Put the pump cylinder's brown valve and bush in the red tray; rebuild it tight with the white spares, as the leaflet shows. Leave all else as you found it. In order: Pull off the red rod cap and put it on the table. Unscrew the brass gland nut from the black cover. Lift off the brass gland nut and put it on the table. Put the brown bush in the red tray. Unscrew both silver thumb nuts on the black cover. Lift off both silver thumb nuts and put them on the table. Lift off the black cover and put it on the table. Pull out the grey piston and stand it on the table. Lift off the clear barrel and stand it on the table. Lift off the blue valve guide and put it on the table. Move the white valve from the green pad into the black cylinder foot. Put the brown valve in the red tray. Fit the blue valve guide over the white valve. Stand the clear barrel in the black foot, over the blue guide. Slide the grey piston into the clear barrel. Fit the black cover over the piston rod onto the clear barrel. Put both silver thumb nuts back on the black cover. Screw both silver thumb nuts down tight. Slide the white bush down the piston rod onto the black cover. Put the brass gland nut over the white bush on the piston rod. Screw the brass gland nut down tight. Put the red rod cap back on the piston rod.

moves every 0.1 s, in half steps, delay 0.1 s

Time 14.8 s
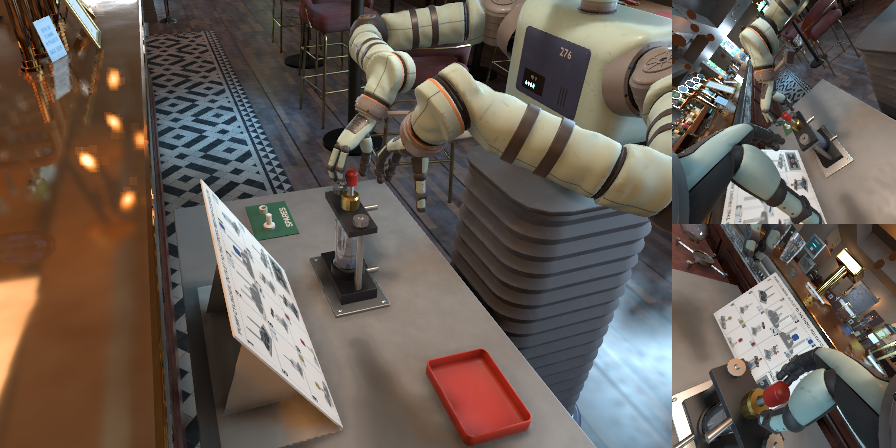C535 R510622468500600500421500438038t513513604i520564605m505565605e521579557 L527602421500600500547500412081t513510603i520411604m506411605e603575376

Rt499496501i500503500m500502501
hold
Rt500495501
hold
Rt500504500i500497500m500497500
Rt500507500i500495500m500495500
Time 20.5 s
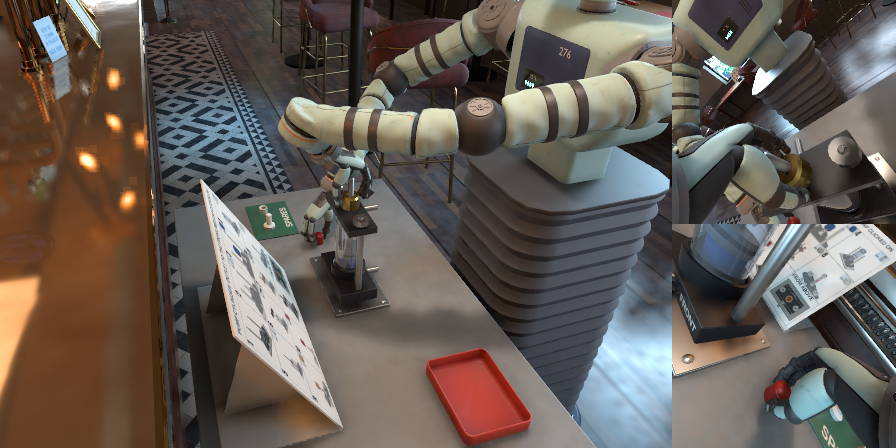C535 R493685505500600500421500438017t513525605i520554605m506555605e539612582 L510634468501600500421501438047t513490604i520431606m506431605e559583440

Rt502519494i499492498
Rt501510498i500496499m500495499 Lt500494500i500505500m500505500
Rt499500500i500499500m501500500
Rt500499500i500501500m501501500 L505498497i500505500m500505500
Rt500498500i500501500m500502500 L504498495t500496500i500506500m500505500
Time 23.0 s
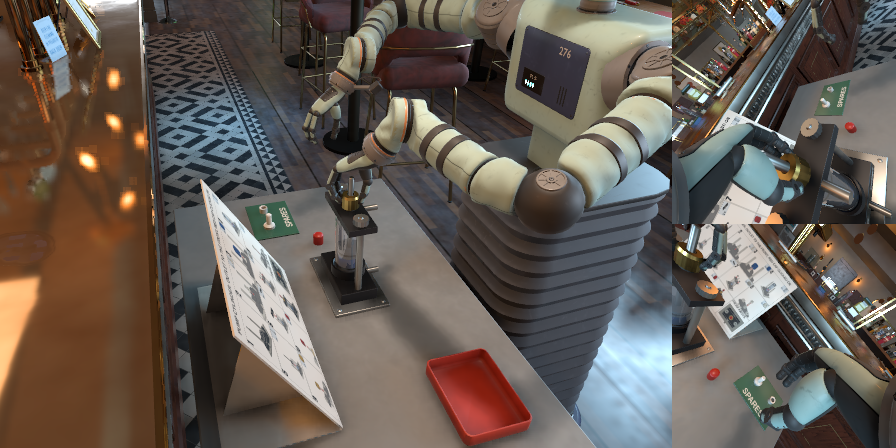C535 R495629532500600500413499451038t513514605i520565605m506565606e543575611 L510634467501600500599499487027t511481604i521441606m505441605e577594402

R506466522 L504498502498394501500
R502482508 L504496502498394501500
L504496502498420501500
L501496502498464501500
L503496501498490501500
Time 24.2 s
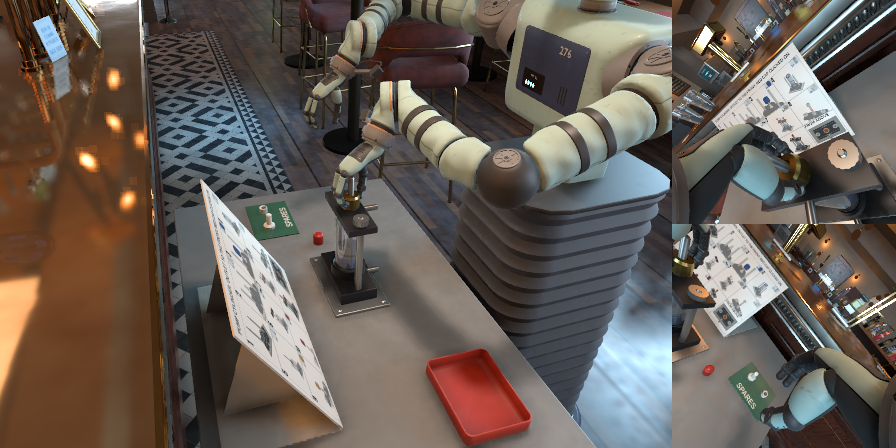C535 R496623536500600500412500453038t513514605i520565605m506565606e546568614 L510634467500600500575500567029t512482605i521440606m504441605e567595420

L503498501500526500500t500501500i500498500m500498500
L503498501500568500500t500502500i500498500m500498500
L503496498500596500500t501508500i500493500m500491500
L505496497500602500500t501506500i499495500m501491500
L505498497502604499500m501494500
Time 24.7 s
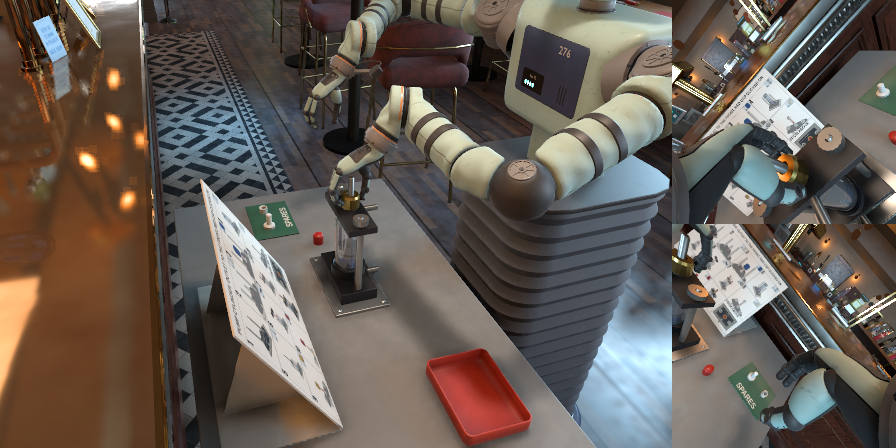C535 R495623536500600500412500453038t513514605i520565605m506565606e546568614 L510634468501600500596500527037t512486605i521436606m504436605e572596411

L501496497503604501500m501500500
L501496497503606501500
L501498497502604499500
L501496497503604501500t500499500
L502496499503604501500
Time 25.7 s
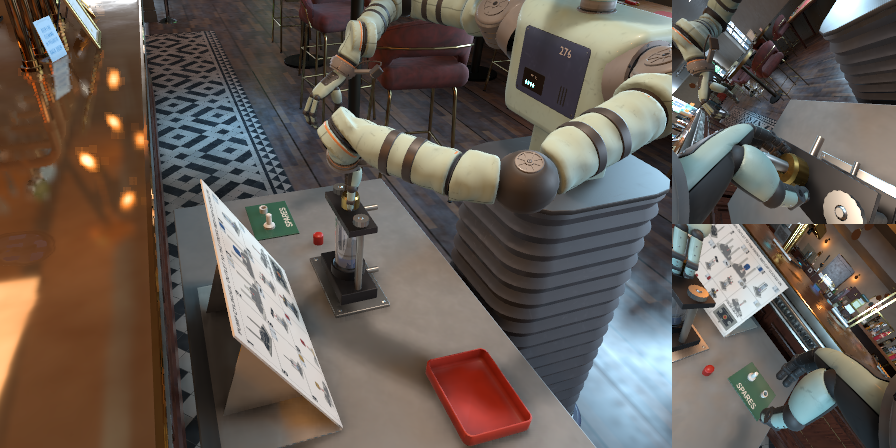C535 R496623536500600501412500453038t513514605i520565605m506565606e546568614 L510634467499600500486500401044t513489605i520433606m505432605e569591413

L504496502497604499500
L504494500498580501500
L506494499498540501500
hold
hold
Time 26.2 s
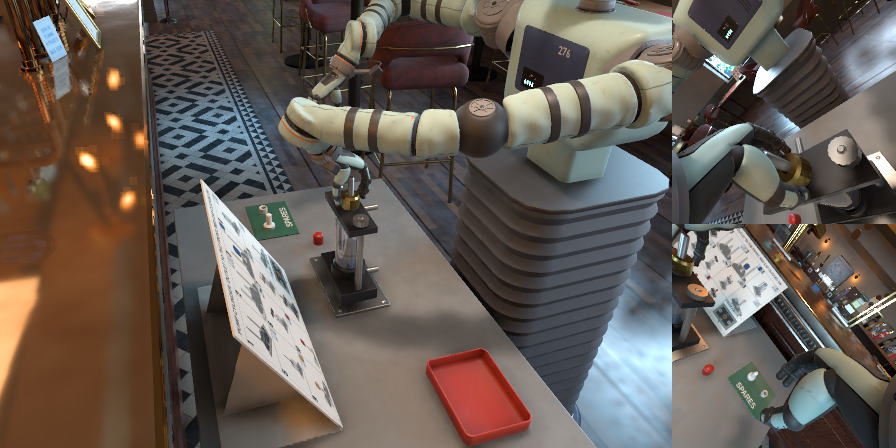C535 R495623536500600500412500453038t513514605i520565605m506565606e546568614 L509634468500600501422500438044t513489605i520433606m505432605e559583438

hold
hold
hold
L506498499
hold
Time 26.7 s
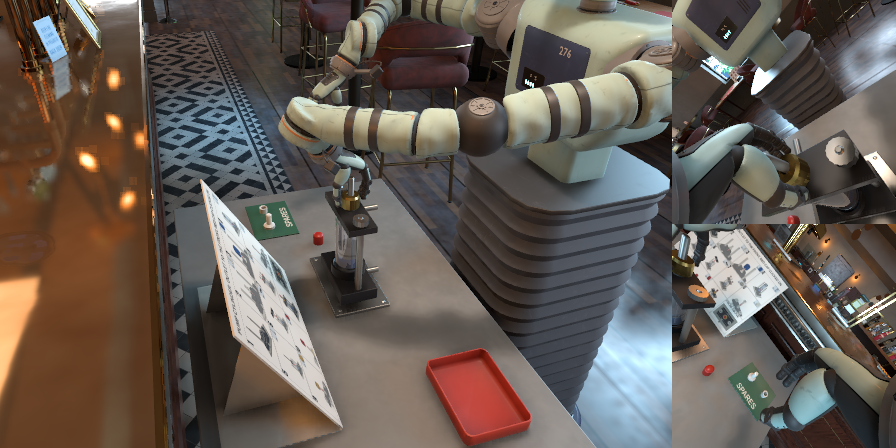C535 R496623536500600500412500453038t513514605i520565605m506565606e546568614 L510634468500600500421500438044t513489605i520433606m505432605e559583438

hold
L505496497
hold
Lt500498500i500503500m500503500
Lt500495500i500505500m500505500
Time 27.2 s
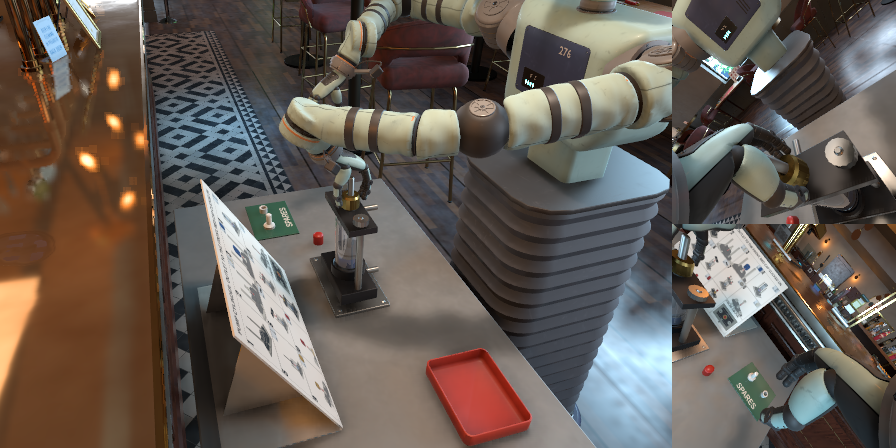C535 R496623536500600500412500453038t513514605i520565605m506565606e546568614 L510634467500600500421500438044t513489605i520433606m505432605e559583437

Li500505500m500505500
L504496500500498500500t500495500i500506500m500505500
Lt500495500i500506500m500505500
Lt500495500i500507500m500505500
Lt500501500i500502500m500505500
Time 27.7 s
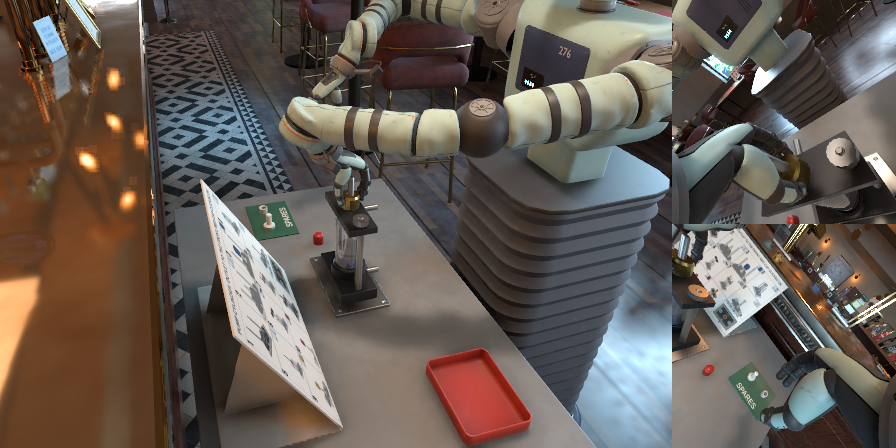C535 R496623536500600500412500453038t513514605i520565605m506565606e546568614 L510634468500600500422500438031t513484605i520440606m505440606e559583437

L503498498500498500500t501492498i499506498m500503498
Lt501483496i499509497m500506497
L503498498500496500500t502476493i499512496m499509496
L503496498500488500500t502478494
L503496498500454500500t502478494i498513497m500510497
L505496497500416500500m500510497
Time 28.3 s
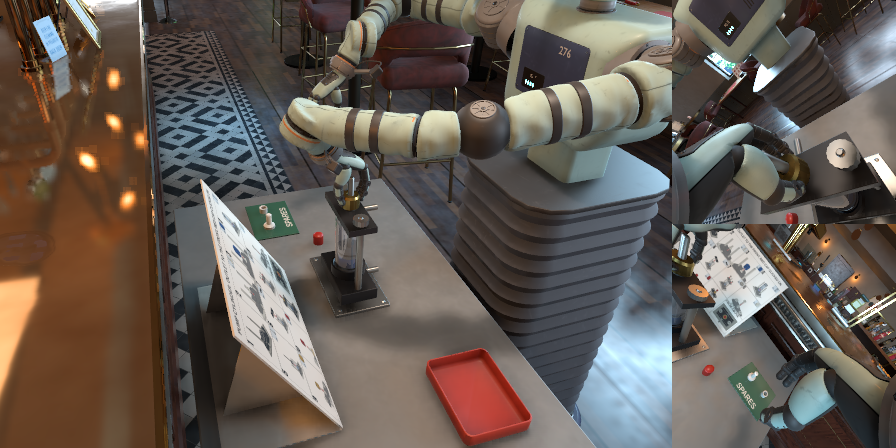C535 R495623536500600500412500453038t513514605i520565605m506565606e546568614 L510634468500600499425500434028t512482604i521441605m505441605e559583436

L505496497503400501500
L505496497503396501500
L503496498501394502500
L502496496501394502500t505478494
L502496496503396501500
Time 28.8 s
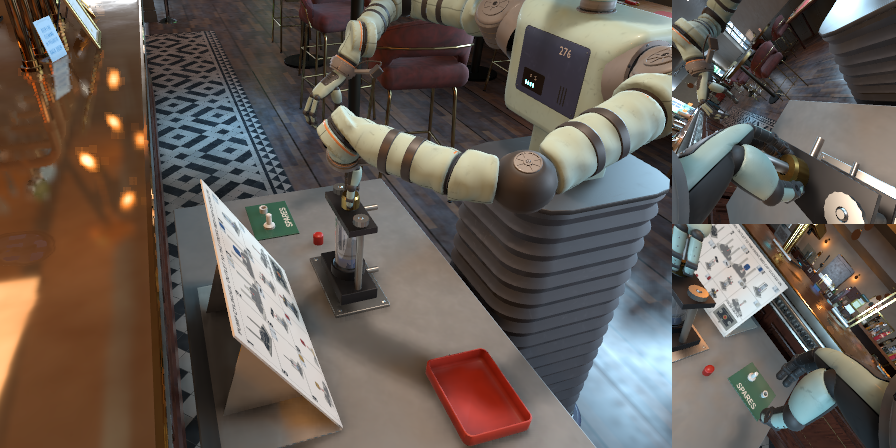C535 R496623536500600500412500453038t513514605i520565605m506565606e546568615 L510634468500600498505498400028t511482604i521441606m505441605e571592409

L502496496503396501500
L505498497501396502500
L505498497501396502500
L505496497501396502500
L505496497500396500500e478512534
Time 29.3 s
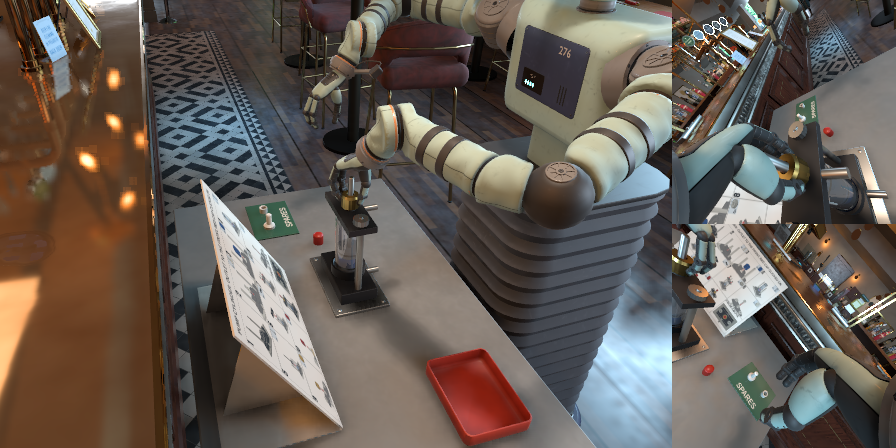C535 R495623536500600500412500453038t513514605i520565605m506565606e546568615 L510634468501600499586499450028t513481604i521440606m505440605e577590399

L503498498500396500500
L503496498498394501500t502480494i497515496m500511496
L503496498498394501500
L503496498498402501500
L503496498497440502500
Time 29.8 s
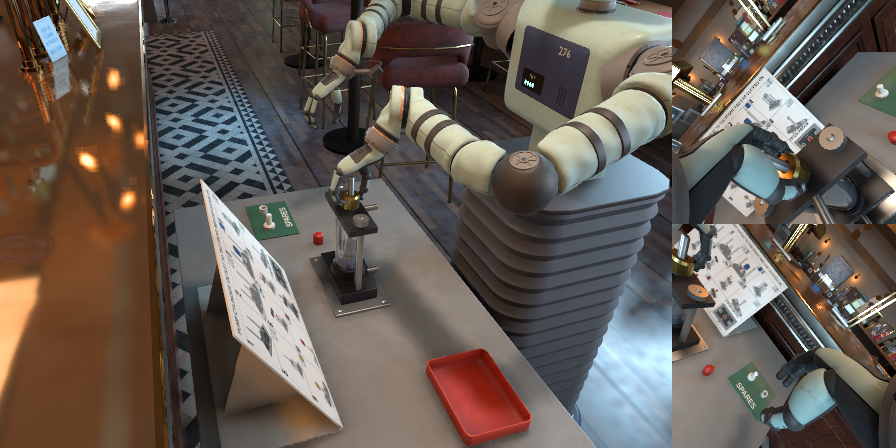C535 R495623536500600500412500453038t513514605i520565605m506565606e546568614 L510633468501600501589499545028t514481604i521440606m505441605e569592413

hold
hold
hold
Lt500484496i498511497m500507498
L503496498500502500500t500494499i499504499m500502499
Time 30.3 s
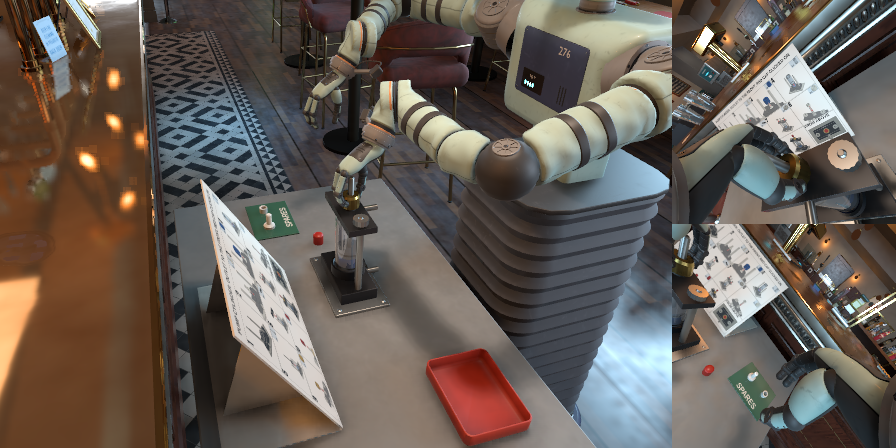C535 R496623536500600500412500453038t513514605i520565605m506565606e546568614 L510633468500600500574500567028t514481605i521440606m505441605e566591419

Lt500501500i500499500m500499500
L505496497500510500500t500501500i500499500m500499500
L503498498500548500500t500502500i500498500m500498500
R503496498 L504498500500584500500t500502500i500498500m500498500
L503496498500600500500t499505500i500494500m500494500
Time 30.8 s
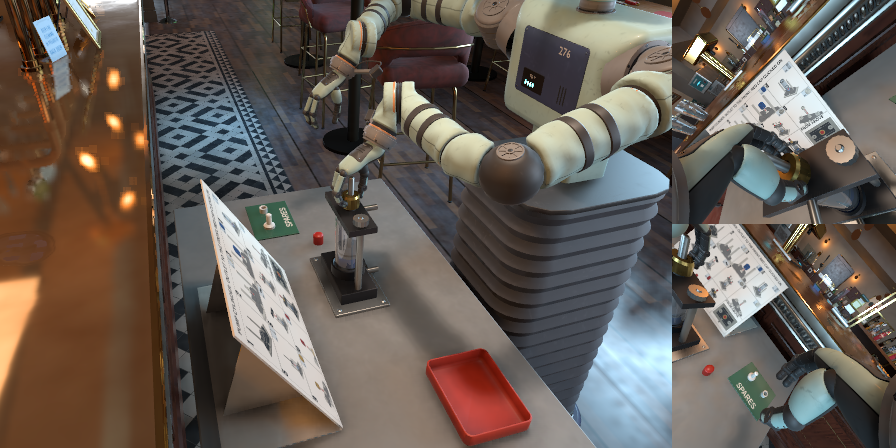C535 R495623536500600500412500453038t513514605i520565605m506565606e546568614 L510634468500600500585500553032t514483605i521438606m505439605e568592415

L503496498500606500500t499506500i500494500m500493500
L503496498502606499500t499504500i499496499m501495500
L502496499503606501500m501499500
L501496497503606501500
L501498497503604501500
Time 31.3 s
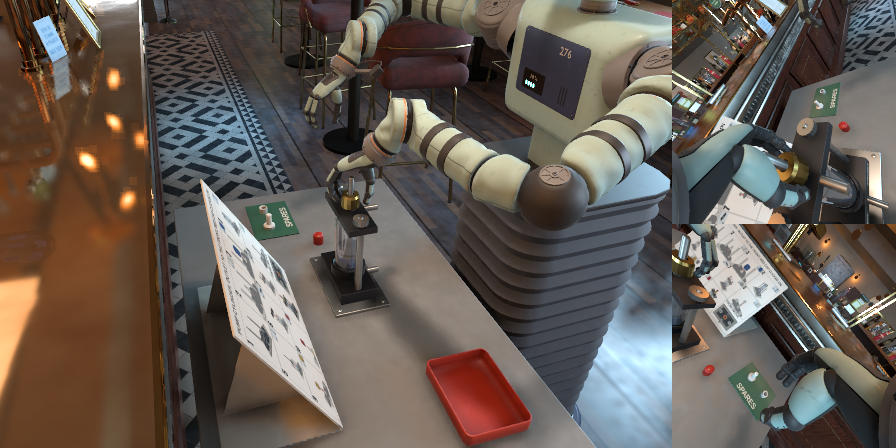C535 R496623536500600500412500453038t513514605i520565605m506565606e546568614 L510633468501600499591499459044t513489605i520432605m505432605e577592400

L500496500503604501500
L500494500502604499500
L502496499502604499500
L503496501502604499500i500501500
L504496502502604499500
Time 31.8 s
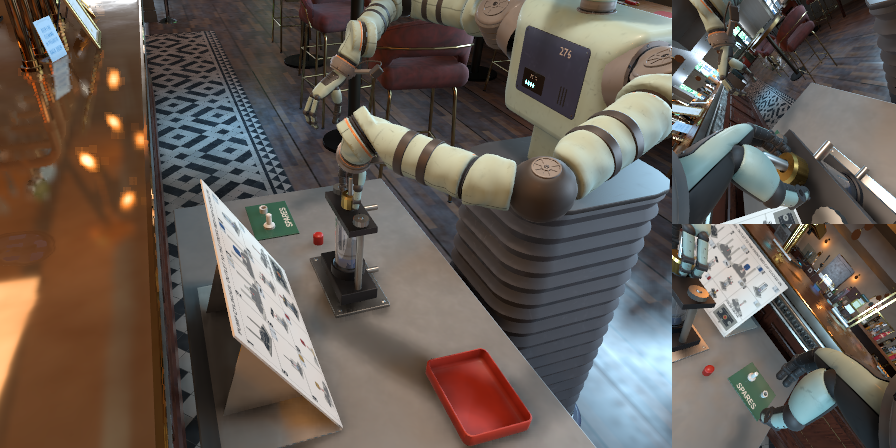C535 R496623536500600501412500453038t513514605i520565605m506565606e546568614 L510634467500600499516499401044t513489605i520432605m506433605e573591406

L504496502502606499500
L503496501500606500500
L503496501498598501500
L505494501498562501500
hold
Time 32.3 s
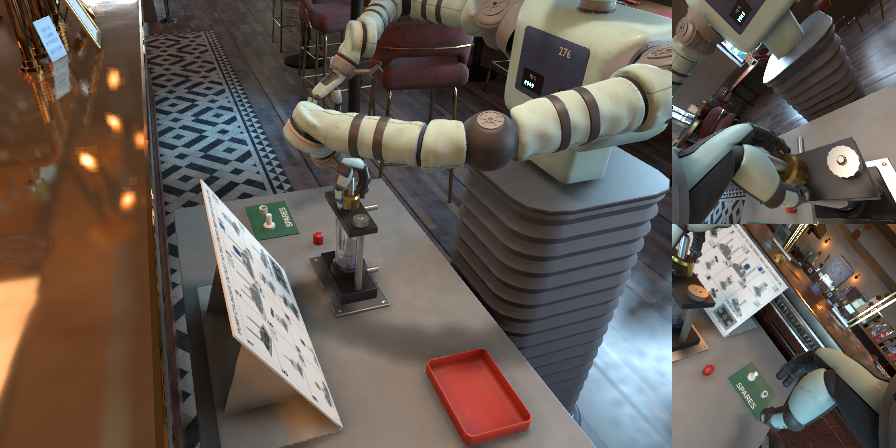C535 R495623536500600501412500453038t513514605i520565605m506565606e546568615 L509634467500600501427500431044t513489605i520433605m506433605e560584433

hold
hold
hold
hold
Lt499495500i500505500m500505500
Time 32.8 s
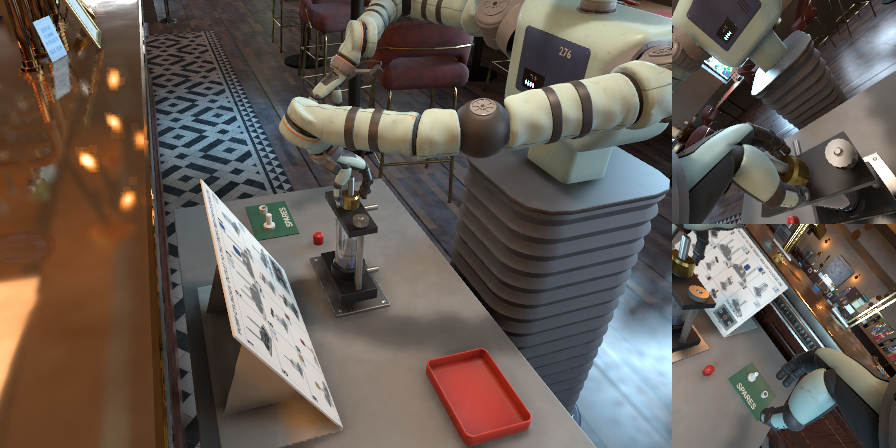C535 R496623536500600501412500453038t513514605i520565605m506565606e546568614 L510633467500600500421500438044t513489605i520433605m506433605e559582437

L503498501
Lt500495500m500505500
Lt500495500i500504500m500505500
L505496497500498500500t500496500i500504500m500505500
Lt500495500i500504500m499500500
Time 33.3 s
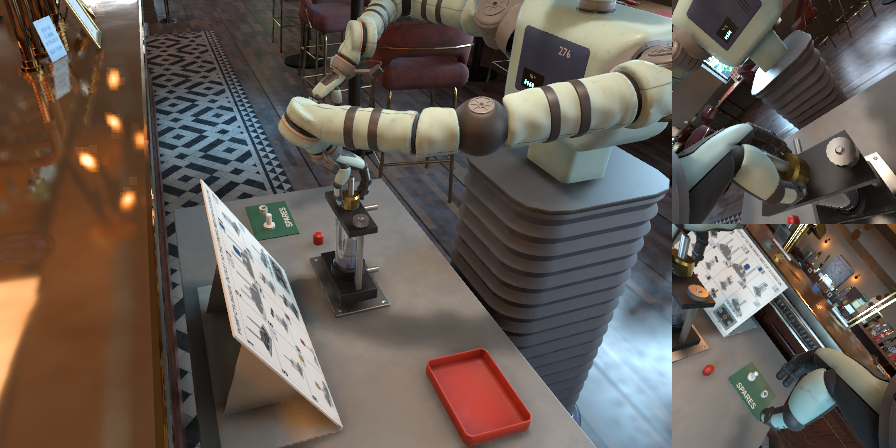C535 R496623536500600500412500453038t513514605i520565605m506565606e546568614 L510633468500600500421500438033t513484605i520438605m506438605e559582438

L504496500500498500500t500496499i500501500m500502499
L504496500500498500500t501488497i500504499m500506498
L503496498500496500500t502481495i499508498m500510497
L503496498500488500500t502485497i499506499m500508498
L506496499500454500500t502485497i499507499m500509498
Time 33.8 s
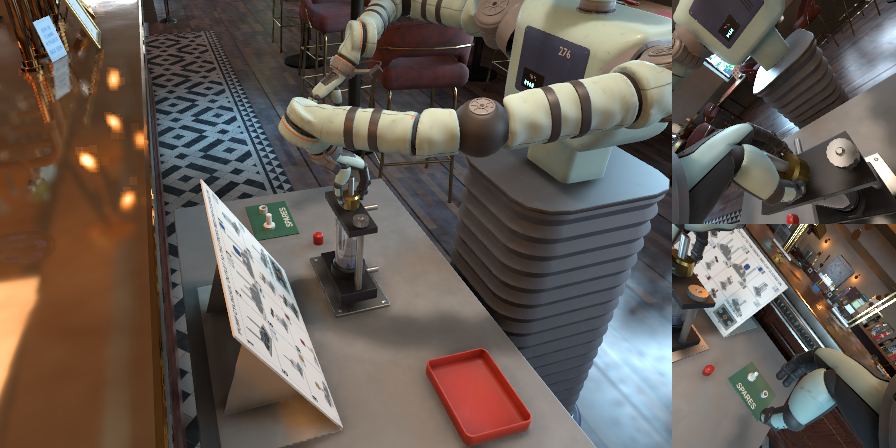C535 R495623536500600500412500453038t513514605i520565605m506565606e546568614 L509633468500600500423500436029t513481604i520440605m505439605e559582437

L506496499500416500500
L505496497501400502500t501482495i499508498
L505498497503396501500t502479494i499509498m499509497
L505496497503396501500t503478493m499511496
L503496498501396502500i498510498e546502424
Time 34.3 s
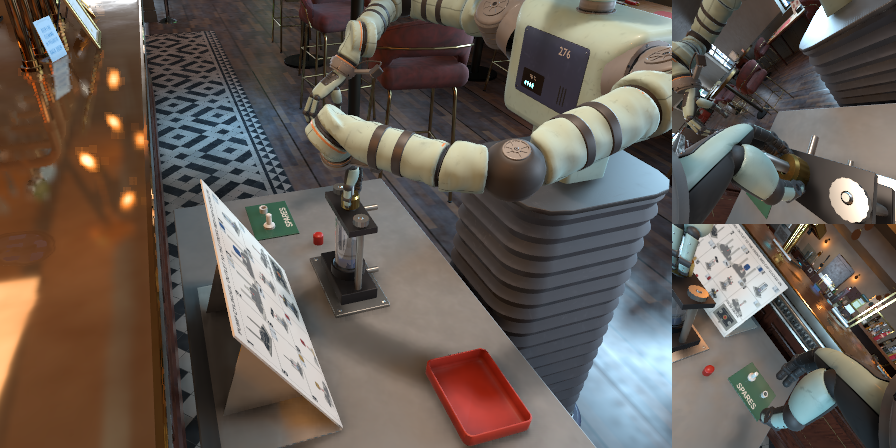C535 R496623536500600500412500453038t513514605i520565605m506565606e546568615 L510633468500600499486499401028t512481604i521440605m505440605e568590413

L503498498501396502500t504479494
L503496498503396501500
L503498498503398501500
L504498500501396502500e502498496
L504496500500396500500
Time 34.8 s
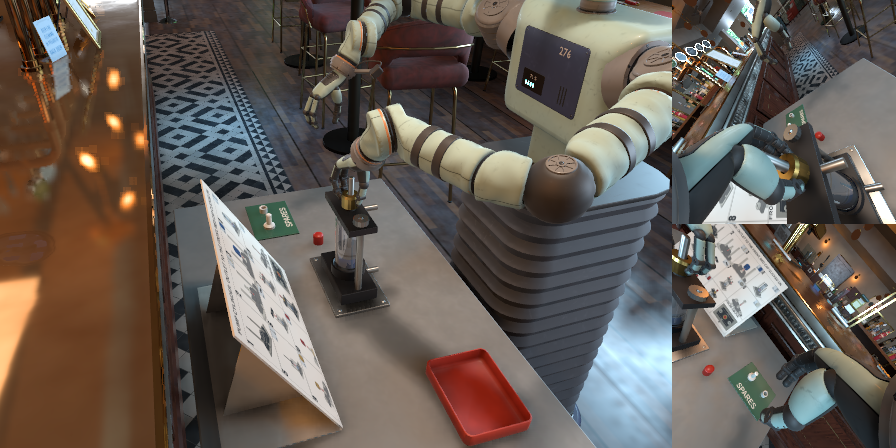C535 R496623536500600500412500453038t513514605i520565605m506565606e546568615 L510633468501600500575499434028t513480604i520440605m505440605e577587398

L503496498500396500500
L503498498498396501500
L504498500498396501500
L503496498498394501500
L503496498498402501500
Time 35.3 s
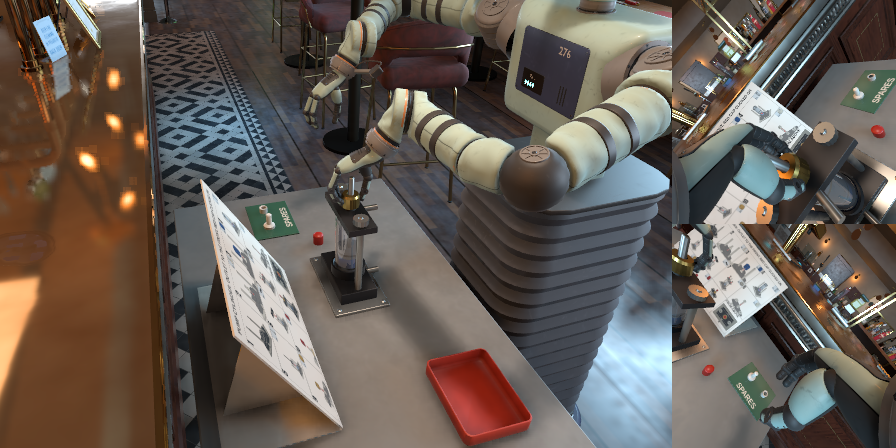C535 R496623536500600500412500453038t513514605i520565605m506565606e546568614 L510633468501600501597499526028t513480604i520439606m505440605e570588408

L502496499497440502500
hold
hold
Lt500486497i498508498m501508498
Lt500489498i499506499m501506499
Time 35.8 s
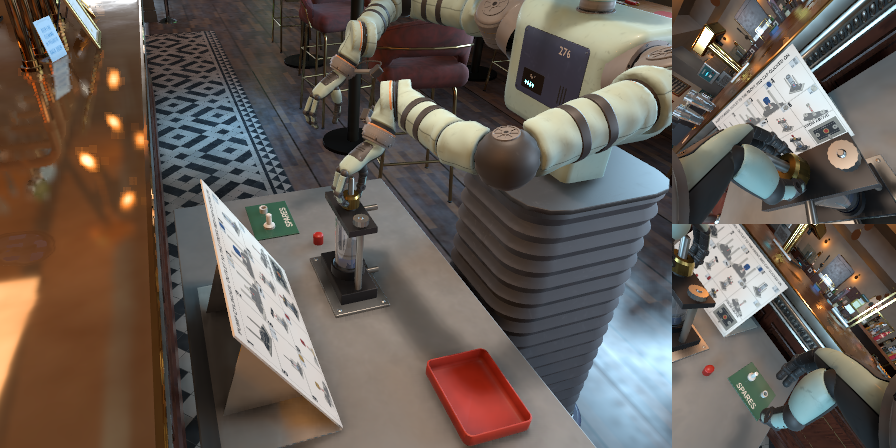C535 R496623536500600500412500453038t513514605i520565605m506565606e546568614 L510633468500600500575500567028t514481604i520440606m505440605e565586418

Lt500496499i500502499m500502499
Lt500499500i500499500m499500500
L503498498500502500500t500501500i500498500m499499500
L503496498500512500500t500501500i500498500m500498500
L503496498502548499500t500501500i500498500m500497500
L503498498502584499500t500505500i500495500m500494500
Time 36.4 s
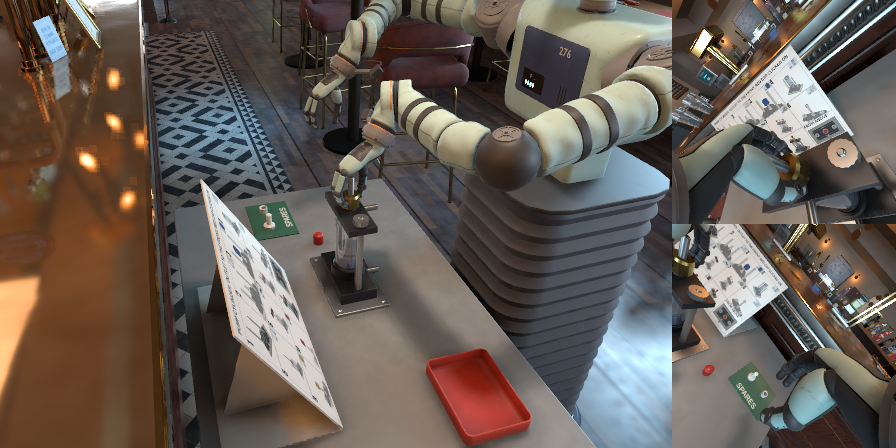C535 R496623536500600500412500453038t513514605i520565605m506565606e546568614 L510633468500600500577500564033t514483605i520438605m504439606e565586417

L503498498500600500500t499507500i500495500m500494500
L503498498501604502500t499505500m501496500e540500434
L503498498503604501500
L504496500503606501500
L502496499503606501500
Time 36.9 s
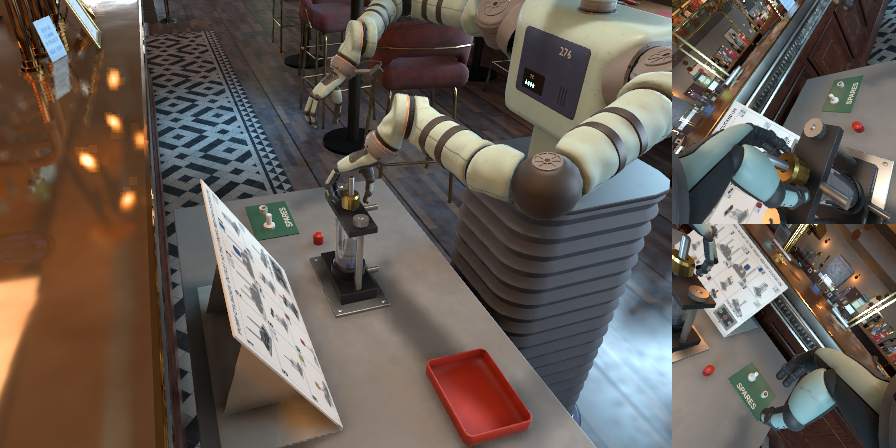C535 R496623536500600500412500453038t513514605i520565605m506565606e546568614 L510633468501600499598499479044t513489605i520432605m505432606e575588401

L501496497503604501500
L499496498503604501500
L500496500502604499500
L503496501502604499500
L503496501502604499500
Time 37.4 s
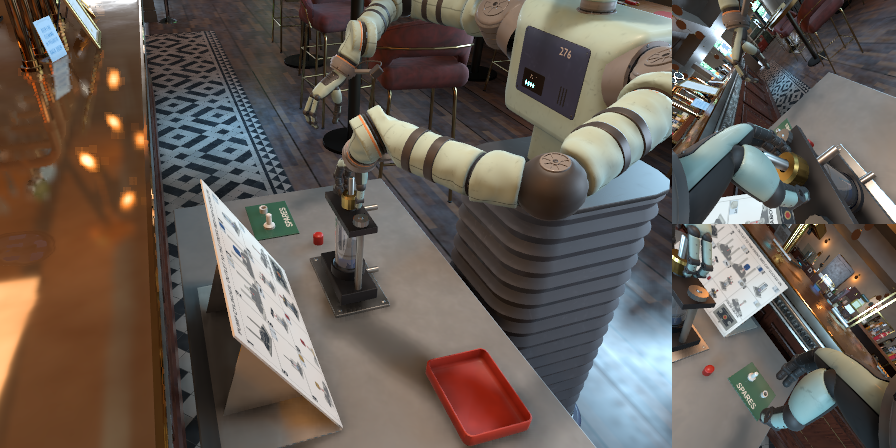C535 R496623536500600501412500453038t513514605i520565605m506565606e546568615 L510633467500600499536499407044t513489605i520432605m505432606e574588402

L504496502502606499500
L504496502500604500500
L504496502500604500500
L505496501499598498500
L504496500497560499500
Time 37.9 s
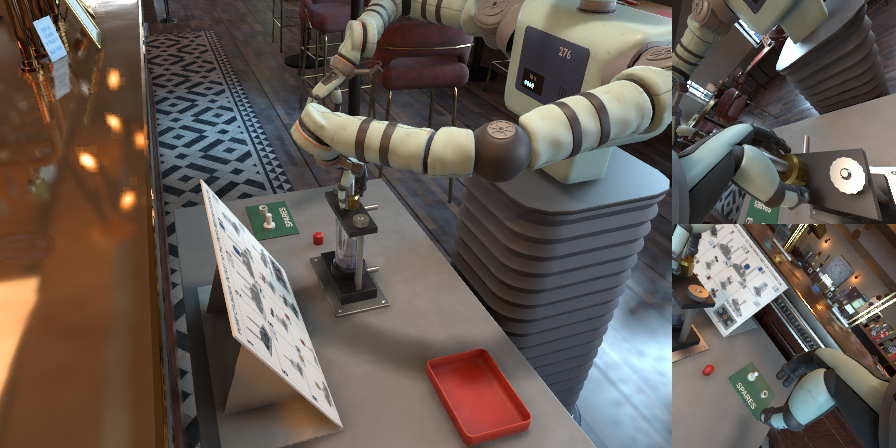C535 R496623536500600501412500453038t513514605i520565605m506565606e546568615 L510633467500600501441501420044t513489605i520432605m505432606e562585426

hold
L505496497498504501500
hold
hold
Lt500496500i500503500m500503500
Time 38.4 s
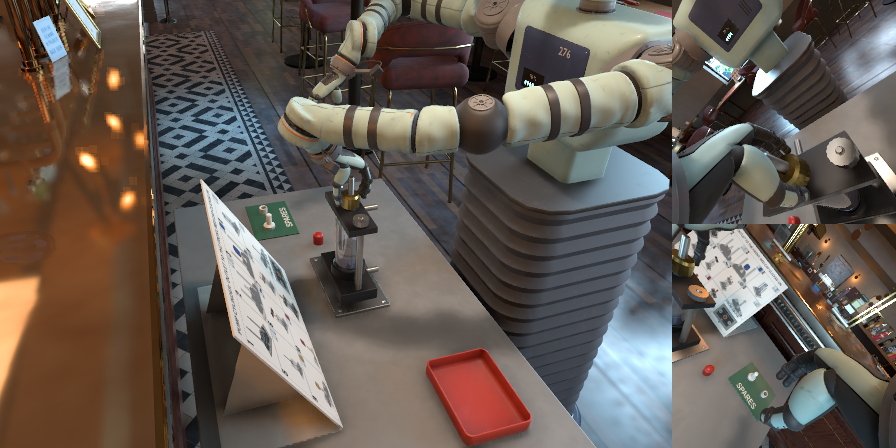C535 R496623536500600500412500453038t513514605i520565605m506565606e546568614 L510633467500600501421501438044t513489605i520432605m505432606e559582438

Lt500494500i500505500m500506500
Lt500494500i500505500
L506496499498498501500t500495500i500505500m500506500
Lt500495500i500505500m500506500
L505498497t500500499i500505500m500506500
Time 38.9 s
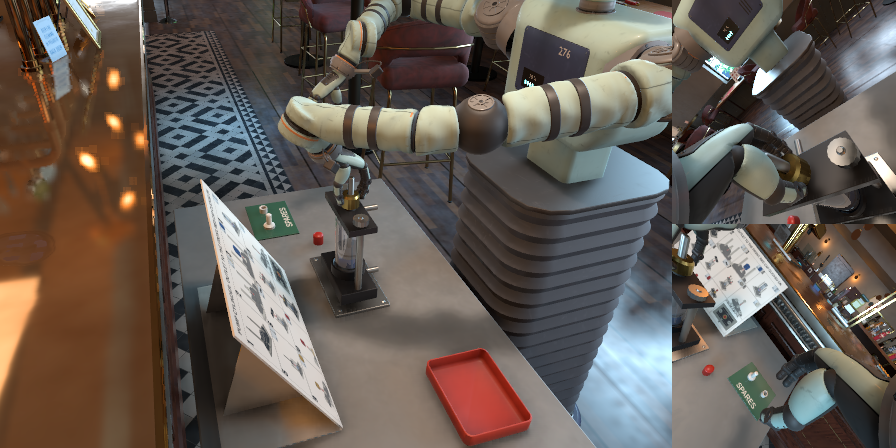C535 R496623536500600500412500453038t513514605i520565605m506565606e546568615 L510633468500600500422500438033t513484605i520438605m505438606e559582437

L505498497500498500500i500505500m500501499
Lt501491498i499503499m500505498
L503498498500496500500t502481496i499506498m500508497
L503498498500488500500t502478495i499507498m500510497
L503496498500454500500t501483496i499506498m500508497
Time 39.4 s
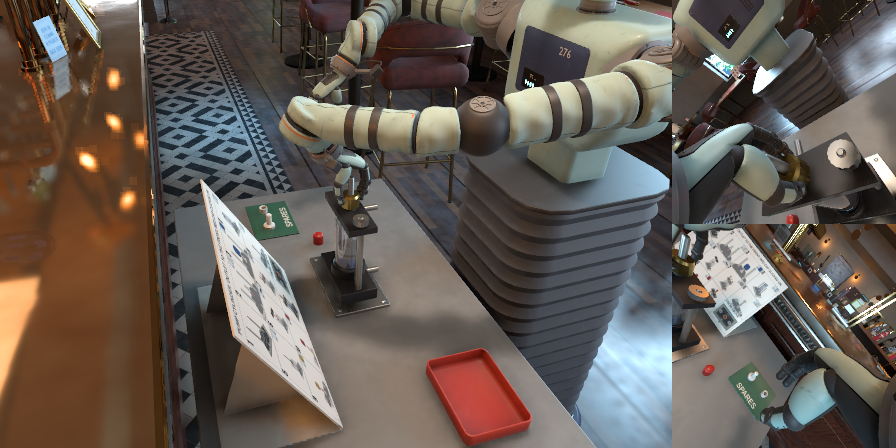C535 R496623536500600500412500453038t513514605i520565605m506565606e546568614 L510633468500600499423500436029t513483604i520441605m505440605e559582436

L505496497500416500500m500509497
L505496497503400501500t502482496i498508498m499510497
L505496497503396501500t503480495i498509498
L503496498501394502500t504478494i498510498m500512496
L503496498501396502500e546498424
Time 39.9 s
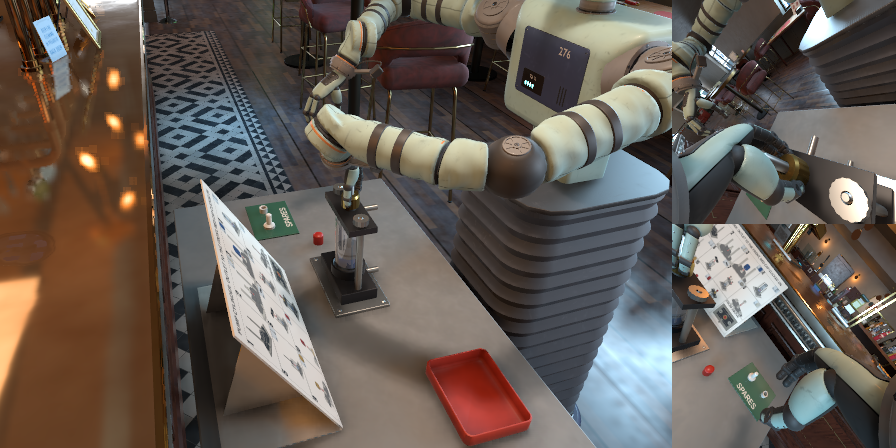C535 R496623536500600500412500453038t513514605i520565605m506565606e546568615 L510633468501600499486499401028t512481604i520441605m505440605e568588412

L503498498503396501500t503479494
L503498498503396501500
L505496497501396502500
L505498497501398502500
L503498498501396502500
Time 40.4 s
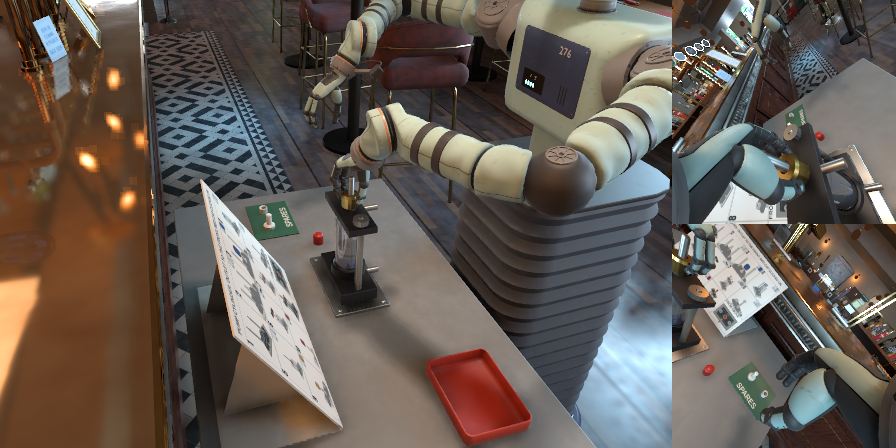C535 R496623536500600500412500453038t513514605i520565605m506565606e546568615 L510633468501600499575499434028t512480604i520440605m506439606e576584398

L503496498501396502500
L503496498500396500500
L503498498498394501500
L503498498498394501500
L503496498498404501500
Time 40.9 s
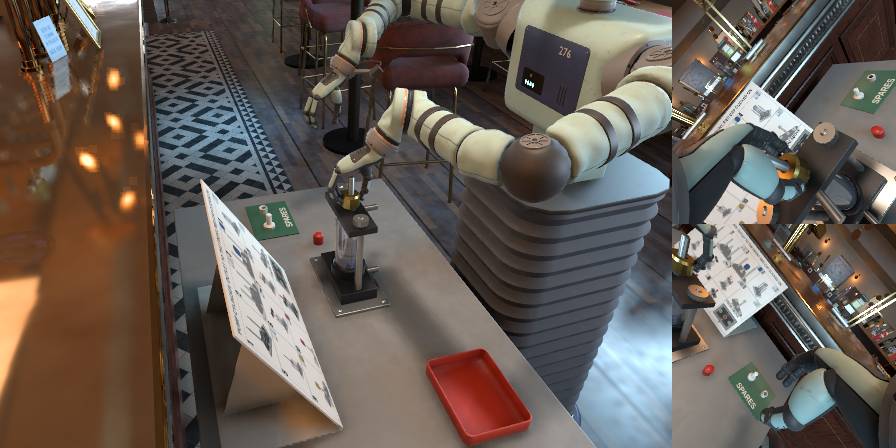C535 R496623536500600500412500453038t513514605i520565605m506565606e546568614 L510633468501600501596499527028t513480604i521440605m506439605e569583408

L503496498497440502500
hold
hold
hold
Lt500490498i499506499m500506498
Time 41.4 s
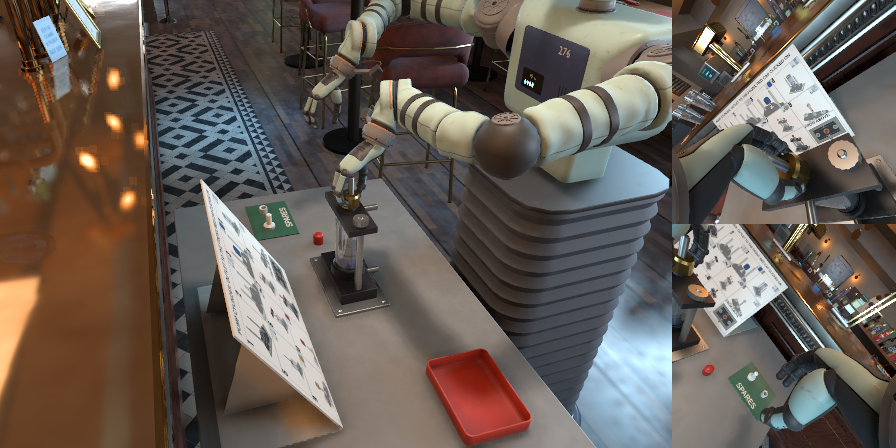C535 R496623536500600500412500453038t513514605i520565605m506565606e546568614 L510633468499600500574500567028t514481604i521440605m506440605e564581417

L503496498500502500500t499500500i500501500m500499500
Lt500501500i500499500
L503498498500510500500t500501500i500498500m500498500
L503498498500548500500t500501500i500498500m500498500
L503496498500586500500t500502500i500497500m500497500
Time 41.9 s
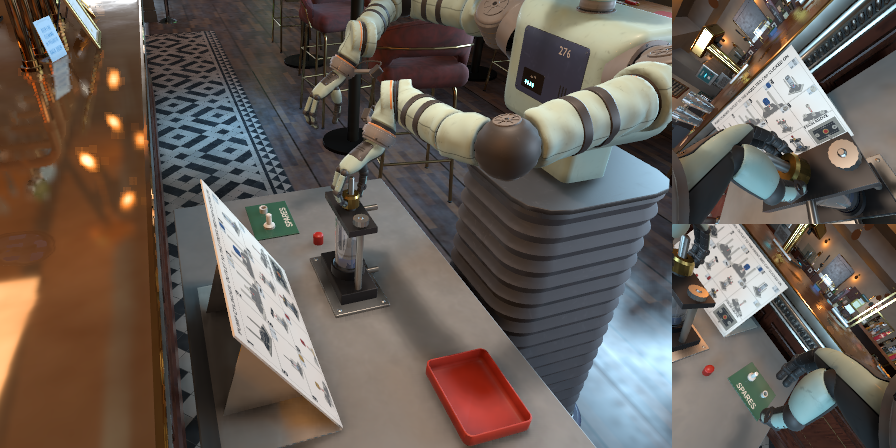C535 R496623536500600500412500453038t513514605i520565605m506565606e546568614 L510633468500600500577500564032t514483605i521438606m506438606e564582417

L503496498500600500500t499507500i499494500m500494500
L502498496500604500500t499506500m500496500
L502498499502606499500i499497500
L502496499503606501500
L502496499503606501500
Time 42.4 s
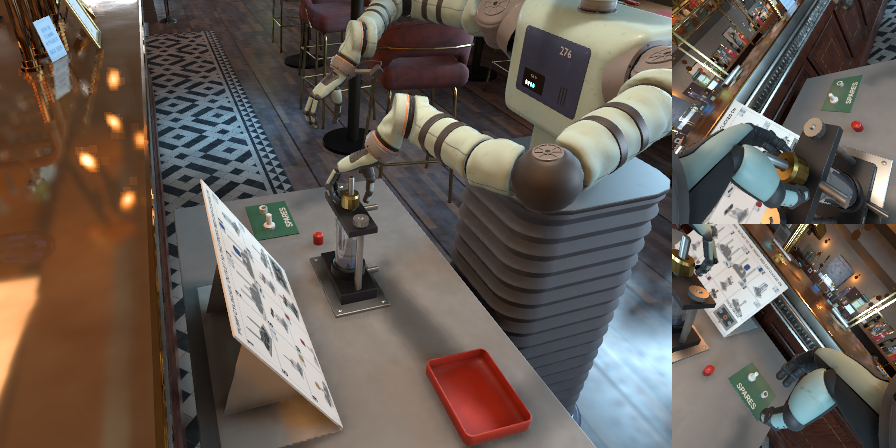C535 R496623536500600500412500453038t513514605i520565605m506565606e546568614 L510633468502600499598498479044t513489605i520432606m506432606e574585401

L502496499503604501500
L499494498503604501500
L499496498503604501500
L502496499503604501500
L503496501502604499500
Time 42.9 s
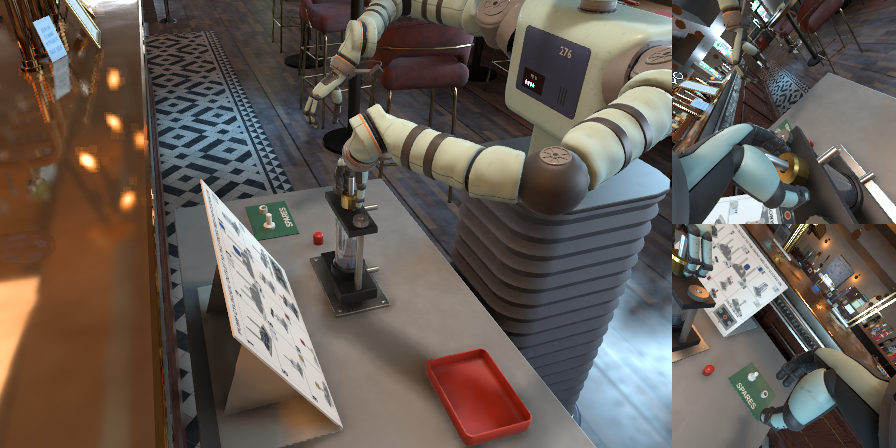C535 R496623536500600501412500453038t513514605i520565605m506565606e546568614 L510633467500600499535499406044t513489605i520432606m506432606e574586402

L504496502502604499500
L504496502500606500500
L503496501498604501500
L503496501497596499500
L505496501497562499500
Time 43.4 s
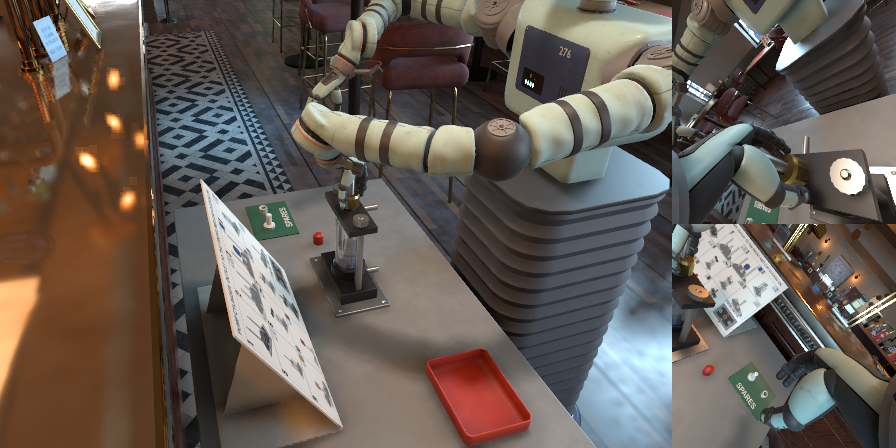C535 R496623536500600501412500453038t513514605i520565605m506565606e546568614 L510633467500600501441500419044t513489605i520432606m506432606e562584426

hold
L505496497
L504496495500500500500
hold
hold
